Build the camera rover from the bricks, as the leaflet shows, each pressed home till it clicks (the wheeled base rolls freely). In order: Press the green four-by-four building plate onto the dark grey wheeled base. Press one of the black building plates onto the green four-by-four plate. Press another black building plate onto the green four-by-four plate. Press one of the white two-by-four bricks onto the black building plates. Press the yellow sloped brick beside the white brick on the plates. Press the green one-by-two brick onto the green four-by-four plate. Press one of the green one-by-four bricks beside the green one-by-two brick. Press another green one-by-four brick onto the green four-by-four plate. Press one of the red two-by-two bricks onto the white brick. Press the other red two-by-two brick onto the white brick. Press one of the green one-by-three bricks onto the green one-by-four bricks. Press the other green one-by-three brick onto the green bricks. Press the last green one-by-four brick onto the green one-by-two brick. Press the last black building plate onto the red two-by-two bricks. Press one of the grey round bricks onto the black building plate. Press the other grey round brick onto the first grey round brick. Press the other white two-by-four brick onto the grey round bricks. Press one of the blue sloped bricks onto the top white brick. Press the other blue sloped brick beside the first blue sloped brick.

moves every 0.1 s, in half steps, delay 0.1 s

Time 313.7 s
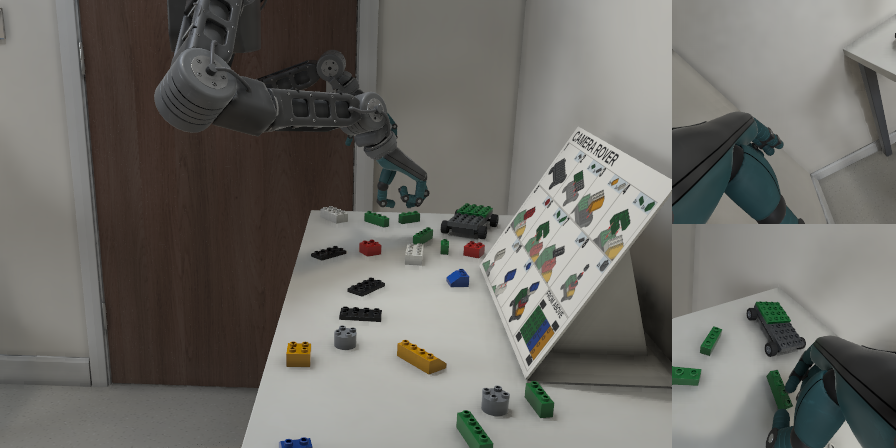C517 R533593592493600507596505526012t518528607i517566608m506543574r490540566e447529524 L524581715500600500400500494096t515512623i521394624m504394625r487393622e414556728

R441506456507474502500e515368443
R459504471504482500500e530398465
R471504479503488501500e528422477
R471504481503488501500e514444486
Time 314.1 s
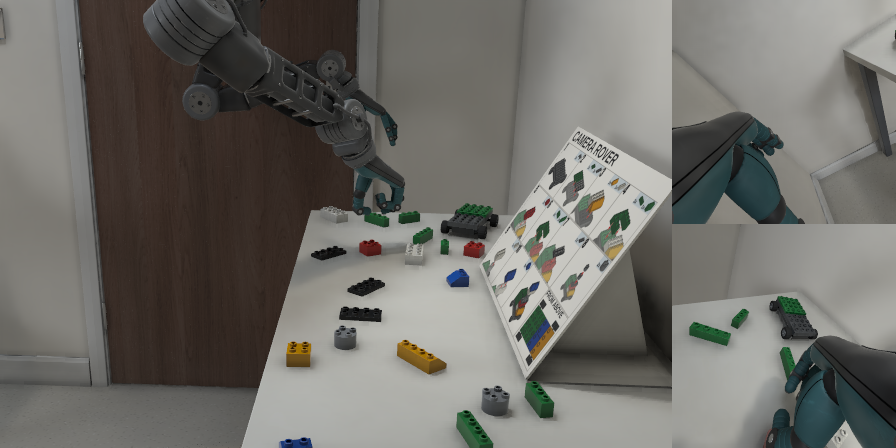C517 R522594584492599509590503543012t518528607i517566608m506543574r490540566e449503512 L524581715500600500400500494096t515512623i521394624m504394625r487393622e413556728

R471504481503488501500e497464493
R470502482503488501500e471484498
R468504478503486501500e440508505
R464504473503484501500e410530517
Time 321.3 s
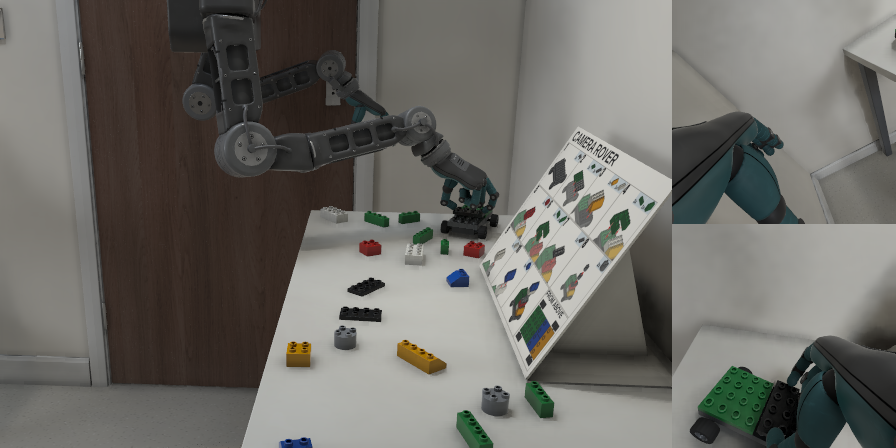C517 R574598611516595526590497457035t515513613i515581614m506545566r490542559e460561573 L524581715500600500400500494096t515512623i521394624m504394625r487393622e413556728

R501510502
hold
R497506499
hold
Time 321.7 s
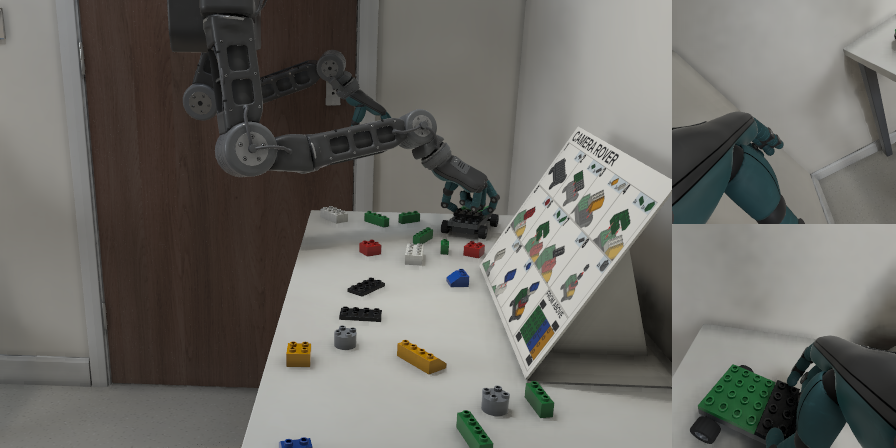C517 R574599612516595527590497457036t516512613i515580614m506545566r490542559e460561574 L524581715500600500400500494096t515512623i521394624m504394625r487393622e413556728

hold
hold
R498504501
R497498499
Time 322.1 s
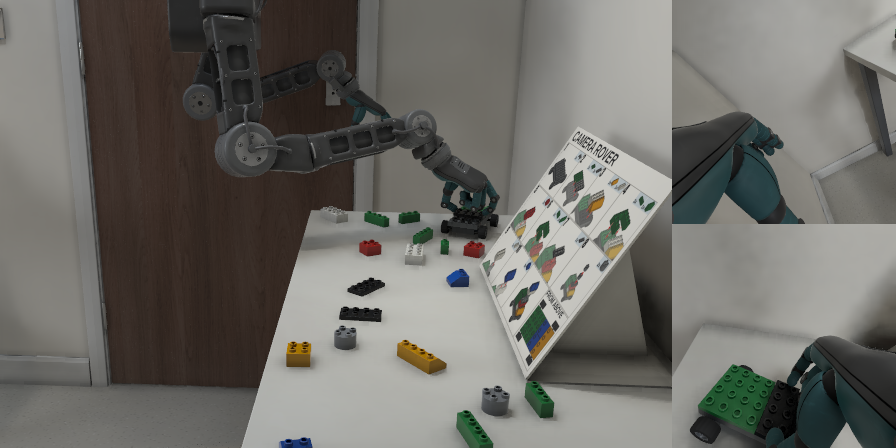C517 R574599612516595527590497457036t516512613i515581614m506545566r490542559e460561574 L524581715500600500400500494096t515512623i521394624m504394625r487393622e413556728

R497492499
R497492499
hold
R501500502
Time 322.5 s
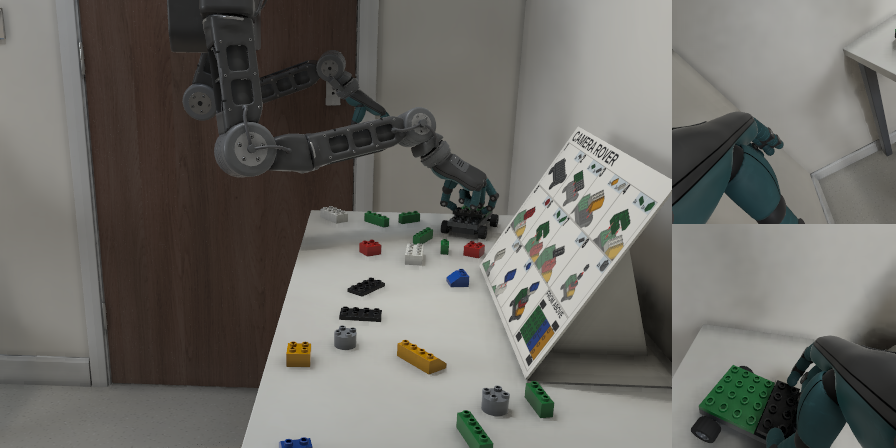C517 R574598612516595527590497457035t515512613i515581614m506545566r490542559e459561573 L524581715500600500400500494096t515512623i521394624m504394625r487393622e413556728

R501504502
R501508502
R501508502
R501506502
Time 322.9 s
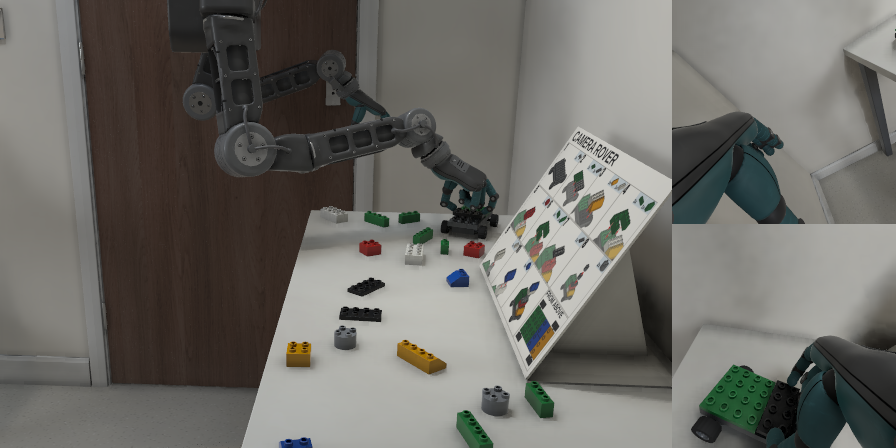C517 R574599612516595526590497457035t515512613i515581614m506545566r490542559e459561574 L524581715500600500400500494096t515512623i521394624m504394625r487393622e413556728

hold
hold
hold
R496512500t500506499i501494498m500500499r500500499
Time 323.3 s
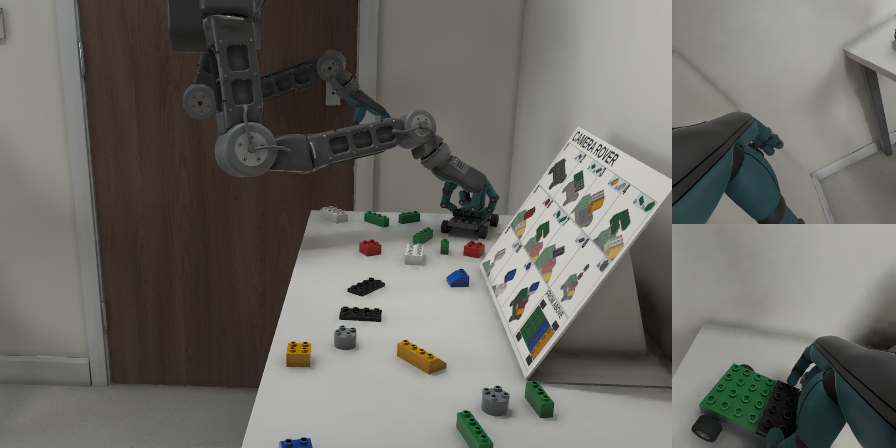C517 R574599612516595527590497457035t515512613i515581614m506545566r490542559e459561574 L524581715500600500400500494096t515512623i521394624m504394625r487393622e413556728

R493522498t500507499i501493498m500500498r500500498
R491532499
R489538498t499508499i500493498m500500498r500501498
R487536499t499509499i500493499
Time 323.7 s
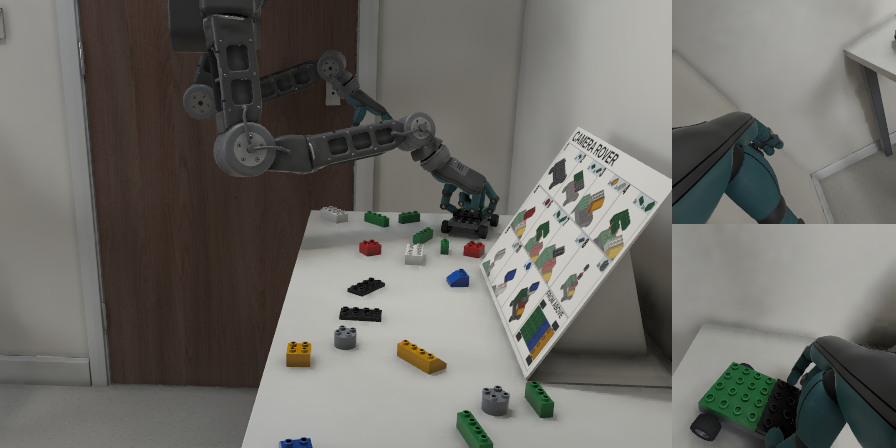C517 R574600612517595527590496457036t517512612i516580613m506545565r490542557e459561574 L525581715500600500400500494096t515512623i521394624m504394625r487393622e413556728

Rt499507500i500494500
R491522499t499505500i500495500m500500501r500499501
R496512500
R498506501m500500503r500499502
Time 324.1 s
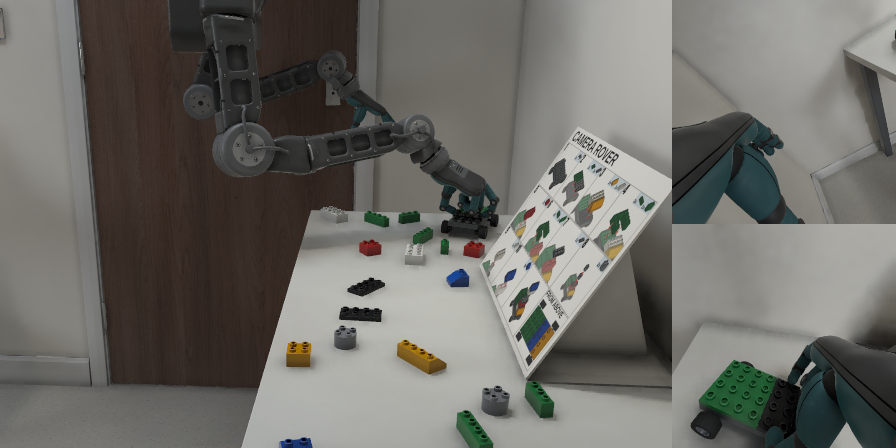C517 R574601612517595527590496458036t517512611i516581612m506545564r490543556e458561574 L525581715500600500400500494096t515512623i521394624m504394625r487393622e413556728

R501502502
R501500502
Rt499506500r500500501
R500502500t499507500i500494500
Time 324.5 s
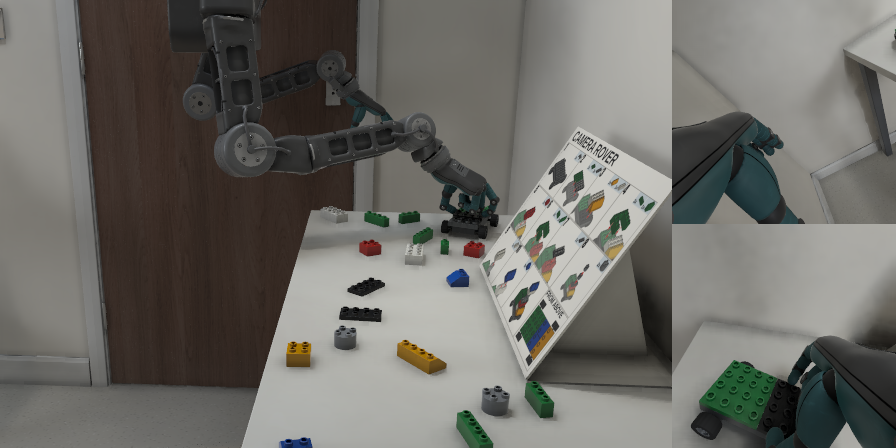C517 R574601612516595527590497457036t516512611i516581612m506545566r490542558e459561574 L524581715500600500400500494096t515512623i521394624m504394625r487393622e413556728

Rt500508499i501493499m500500499r500500499
Rt500506499i501494499
Rt500502500i500498500r500500499
Rt500499502i500501502m500500501r500500501
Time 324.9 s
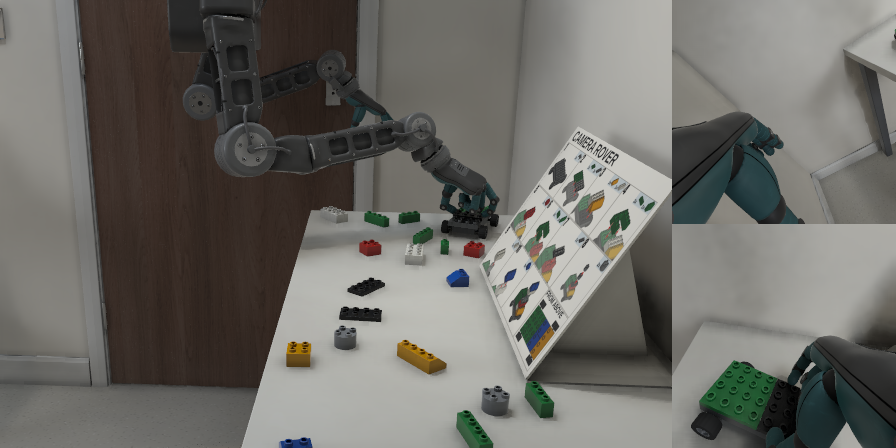C517 R574601612516595527590497457036t516512611i516581612m506545566r490542558e459561574 L524581715500600500400500494096t515512623i521394624m504394625r487393622e414556728

R500502500t500498503i500502503m500500501
Rt500498503
hold
Rt499500501
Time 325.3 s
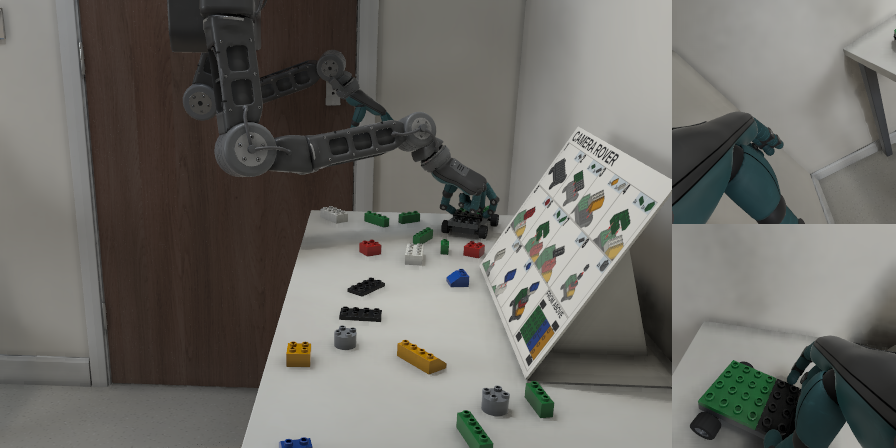C517 R574601612516595527590497457039t517510614i516583615m506545567r490542559e459561574 L524581715500600500400500494096t515512623i521394624m504394625r487393622e413556728

R500500500i500500501
R500498500
R500492500
R499484498t500501500
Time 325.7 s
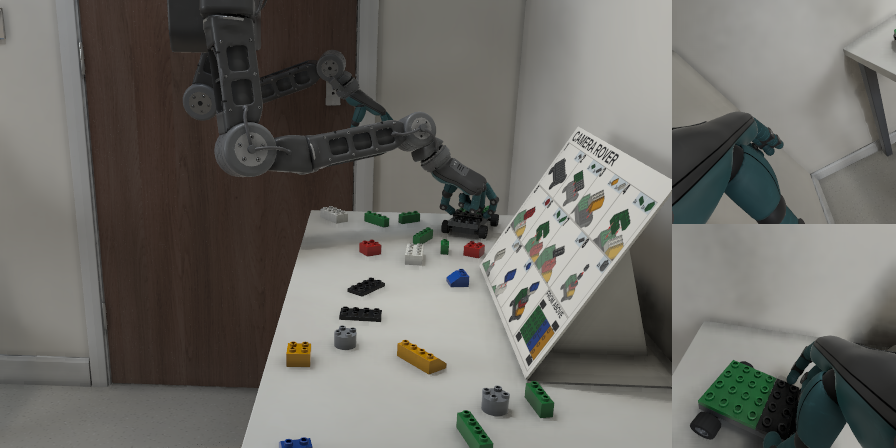C517 R574601612516595526590497457040t516509615i516584616m506545567r490542559e459561574 L524581715500600500400500494096t515512623i521394624m504394625r487393622e413556728

R499466496500502500500
R494452489499508503500m500499504r500499503e502498493
R481460471500520504500t499500500m500499505r500499505
R465478451498532507500m500500505r500499505
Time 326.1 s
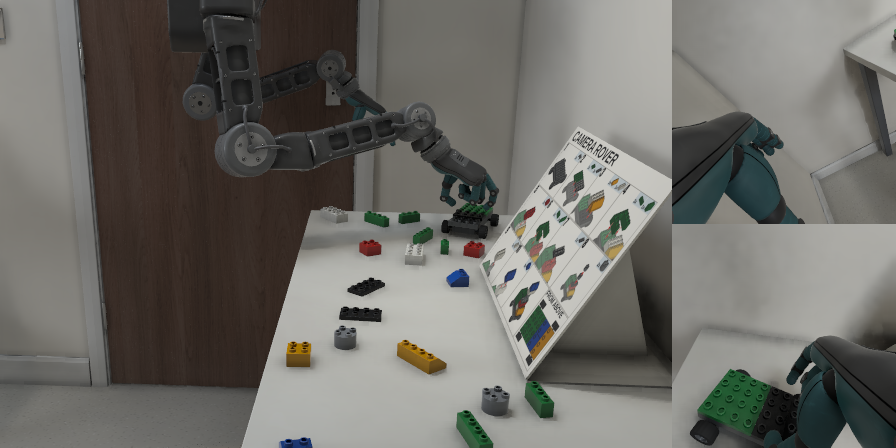C517 R573594611516595526589497455039t516510615i516584616m506544568r490542559e460561574 L524581715500600500400500494096t515512623i521394624m504394625r487393622e413556728

R453494443497538510500m500500504r500499504
R453500443498538511500
R455502442497538510500e474500495
R456504440496540508500r500500501e481496477
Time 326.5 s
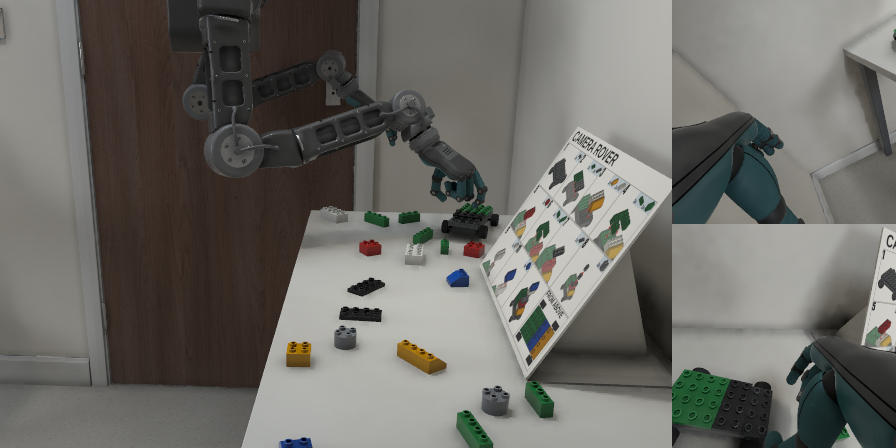C517 R565592600516596521576502435038t515510615i516584616m506544573r490540565e453562576 L524581715500600500400500494096t515512623i521394624m504394625r487393622e413556728

R454504440496540508500e479496484
R455504442496538508500e477500502
R455504444496538508500e476502511
R455504442496540508500e476502511
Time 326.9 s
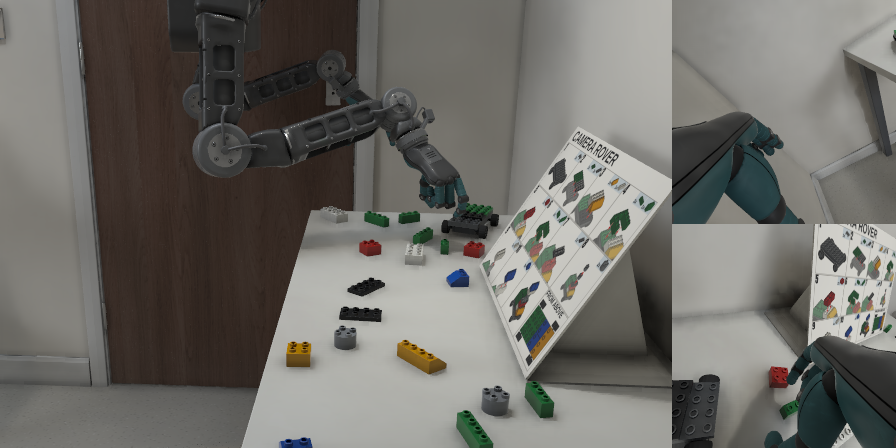C517 R555592587516598515554504416038t515510615i516584616m506544574r490540566e448561573 L524581715500600500400500494096t515512623i521394624m504394625r487393622e414556728

R456504440498540507500e481498501
R455506442498538505500e483496489
R455504442495538504500e485494482
R455504442495540504500e485496493
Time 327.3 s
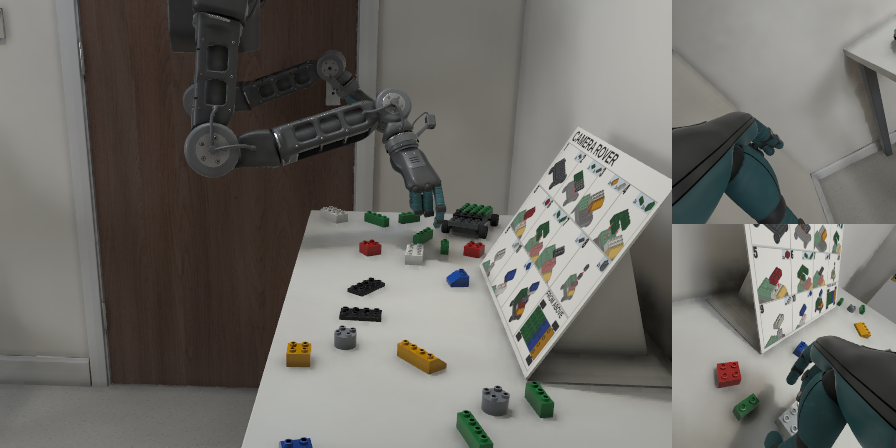C517 R546593575515598510528505404038t515510615i516584616m506544574r490540566e443561573 L524581715500600500400500494096t515512623i521394624m504394625r487393622e414556728

R457504442497540503500e484498504
R455504442497540503500
R455504442497540503500
R455504442497540503500
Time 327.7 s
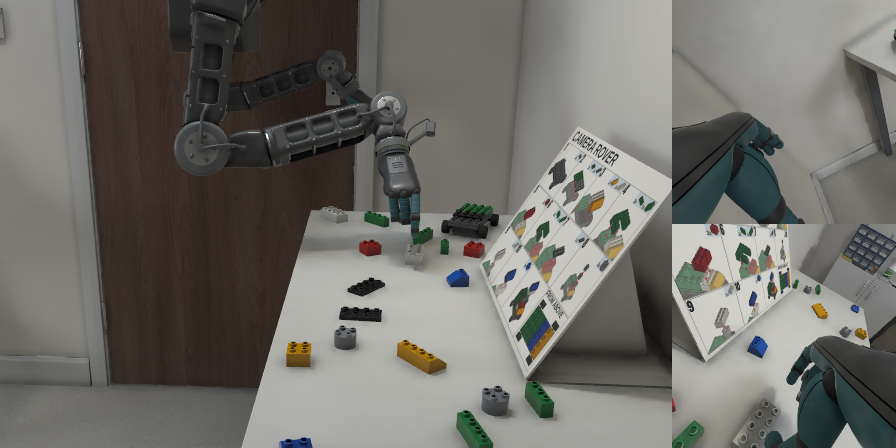C517 R536594562515599503499503400038t515510615i516584616m506544574r490540566e440561573 L524581715500600500400500494096t515512623i521394624m504394625r487393622e413556728

R457504442496538501500
R455504442496538501500
R455504442496540500500e489500506
R455504442497540499500
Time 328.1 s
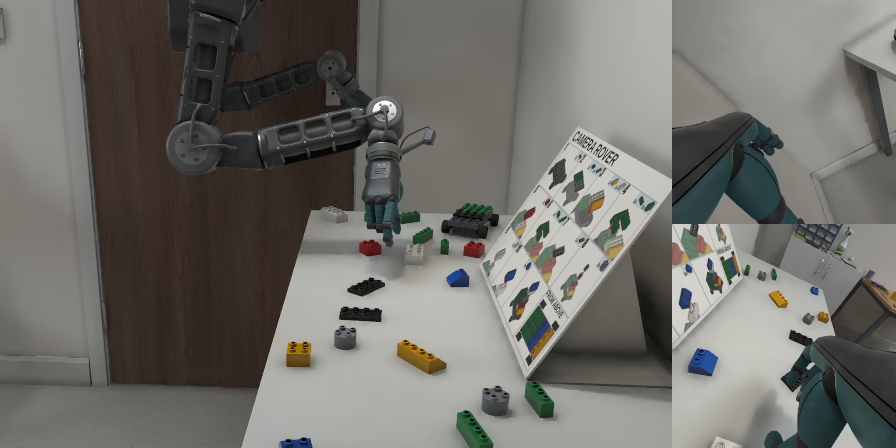C517 R527595550514599497471502404038t515510615i516584616m506544574r490540566e437561576 L524581715500600500400500494096t515512623i521394624m504394625r487393622e413556728

R455504442497540499500
R456504446497538499500
R466504455496532500500
R475504467497522499500
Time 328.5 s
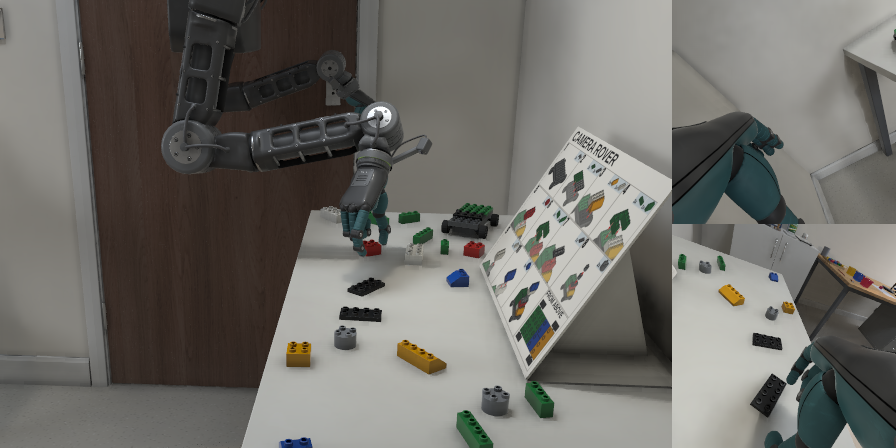C517 R518596538514599492445501416038t515510615i516584616m506544574r490540566e435561578 L524581715500600500400500494096t515512623i521394624m504394625r487393622e414556728

R487500482497512499500
hold
hold
hold
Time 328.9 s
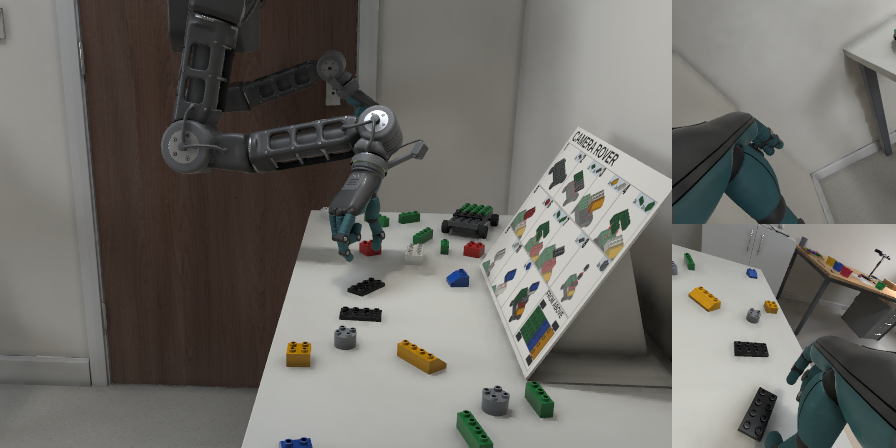C517 R514596533514598489436500423038t515510615i516584616m506544574r490540566e435561579 L524581715500600500400500494096t515512623i521394624m504394625r487393622e414556728

R504512492
R506526487
R508534482e509500490
R509538479e509500490
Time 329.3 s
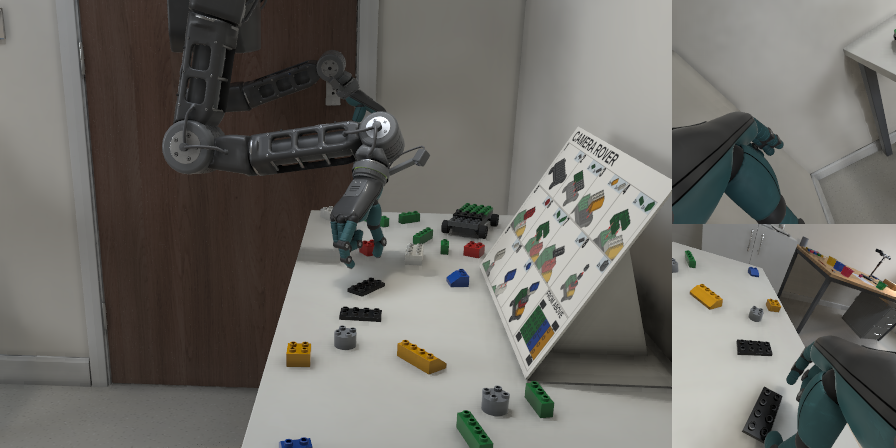C517 R515599531514598489436500423038t515510615i516584616m506544574r490540566e436561579 L524581715500600500400500494096t515512623i521394624m504394625r487393622e414556728

R505536485e507500495
R500532496e503500501
R499526503
R499520503
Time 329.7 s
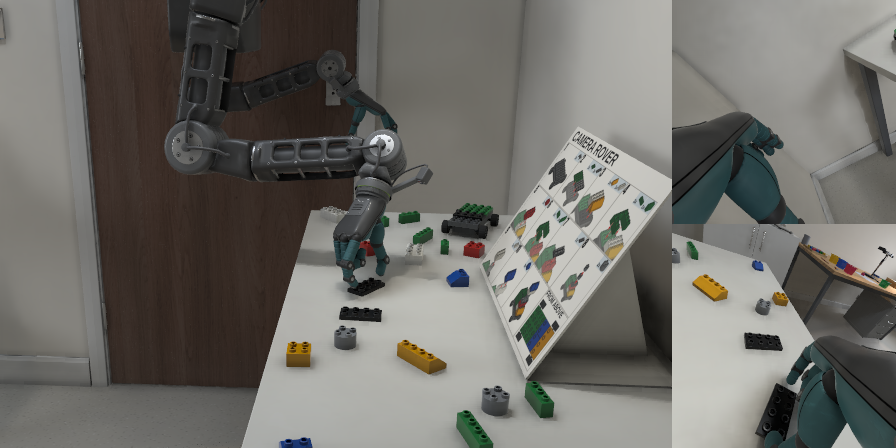C517 R516606529514598489436500423038t515510615i516584616m506544574r490540566e437561578 L524581715500600500400500494096t515512623i521394624m504394625r487393622e414556728

R500514500
R500510500
Ri499500499
hold
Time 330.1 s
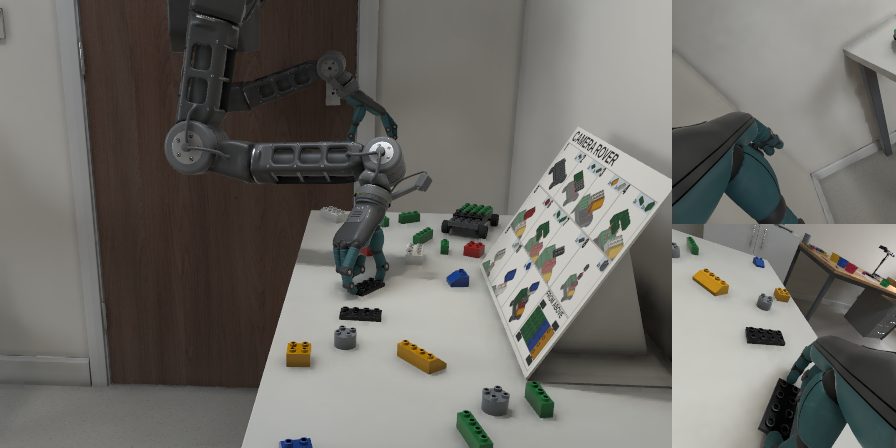C517 R516609529514598489437500423039t515510615i515584616m506544574r490540566e437561578 L524581715500600500400500494096t515512623i521394624m504394625r487393622e414556728

hold
Rt500503500i500495500
R500504500t500505500i501493500m500500498r500500498
Rm500500497r500500497
Rm500500497r500500497
R499502503t500505500m500500497r500500497
R499498503r500501498
R501494502
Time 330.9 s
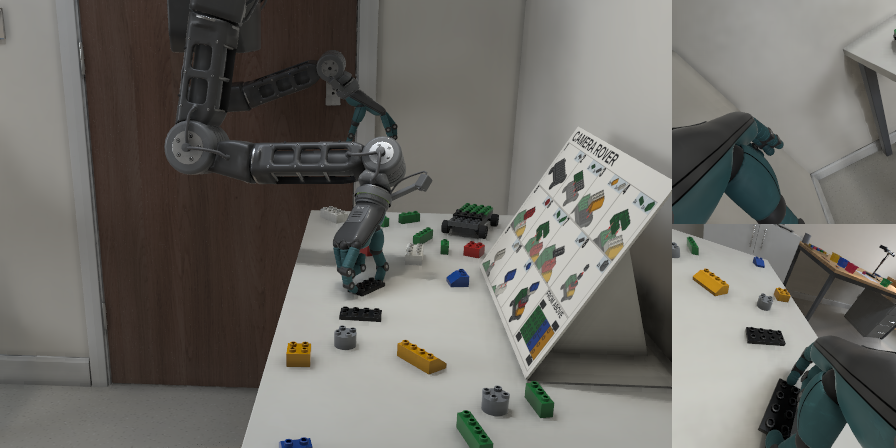C517 R516609529514598489436500423037t515511615i515582615m506544570r490540563e437561578 L524581715500600500400500494096t515512623i521394624m504394625r487393622e413556728

R500488500
R500488500t500503499m500500499r500500499
Rt500504499i500496499
Ri500495499m500500498r500501498
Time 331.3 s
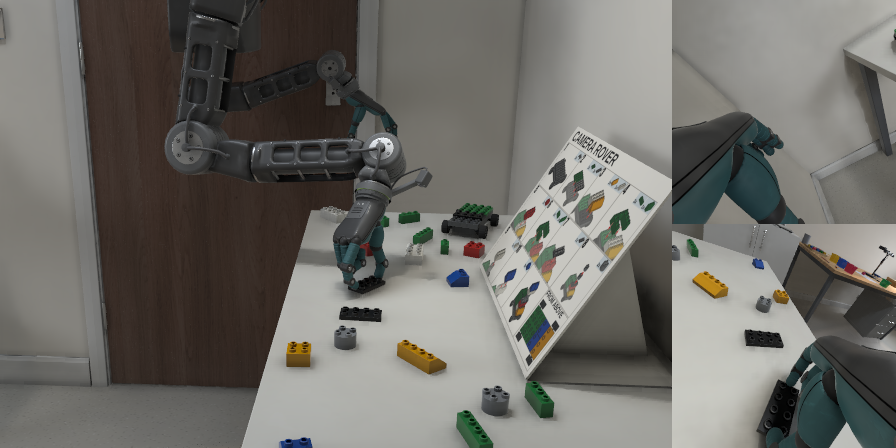C517 R516607529514598489437500423034t515513615i515581616m506544569r490541561e437561578 L524581715500600500400500494096t515512623i521394624m504394625r487393622e414556728

Rt501506499m500501498
Ri501493499m500501498r500501498
R500486500t501507499m500500497r500501498
R500464500t500505499i501495499m500500497r500501498
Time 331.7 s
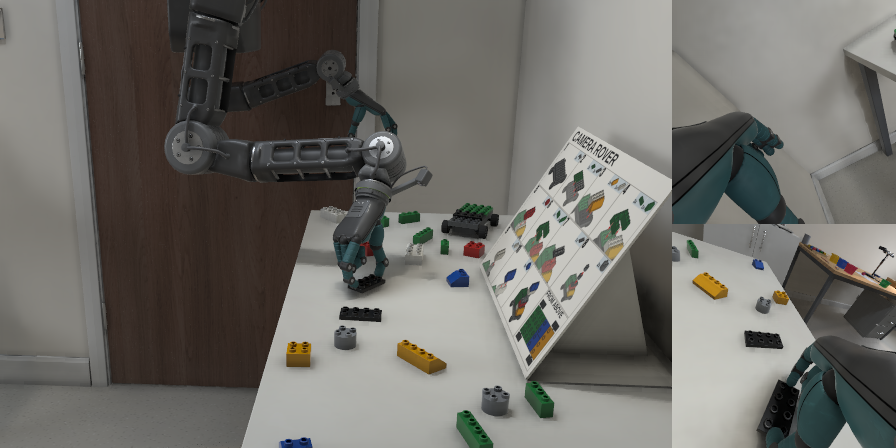C517 R516607529514598489437500423034t515513614i515581615m506544567r490542559e437561578 L524581715500600500400500494096t515512623i521394624m504394625r487393622e414556728

R508448510501494502500t500504499r500501498
R524448529501480504500i500496499e503498484
R537462546501468504500t499503500i500497499e503496480
R539480552501464504500r500499500
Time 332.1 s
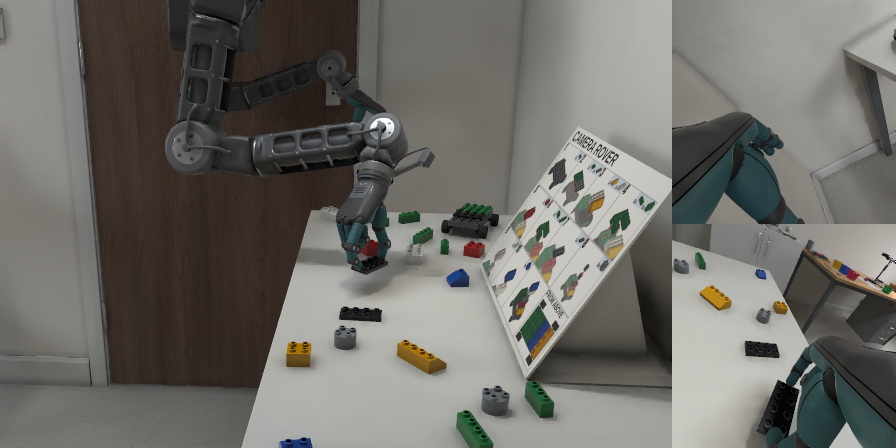C517 R518597532513599490442500419035t515513614i515581615m506544564r490543557e437561577 L524581715500600500400500494096t515512623i521394624m504394625r487393622e414556728

R539492554501464504500
R539496554501462504500t500503499m500500501r500499501
R539496554501462504500i500498499
R539496554501462504500r500500501
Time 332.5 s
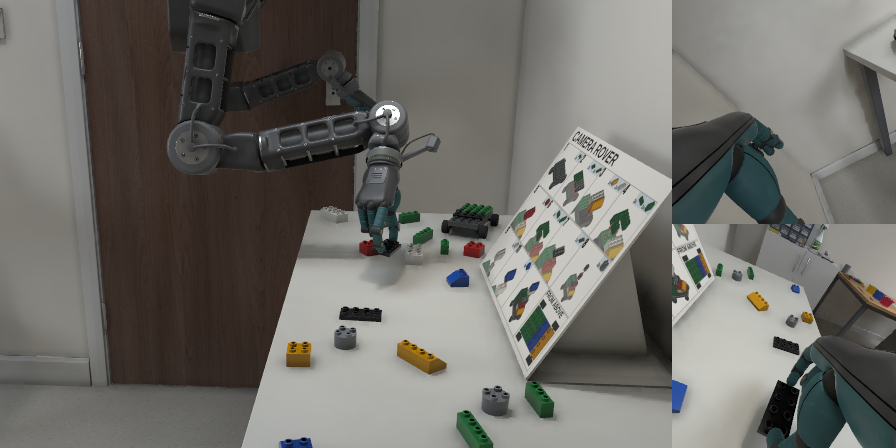C517 R526595543512599494465498406035t515513614i515581615m506544564r490542557e438561574 L524581715500600500400500494096t515512623i521394624m504394625r487393622e413556728

R539496554503462501500m500500501e511498483
R539496554503462501500
R539498552503462501500
R541498553503462501500
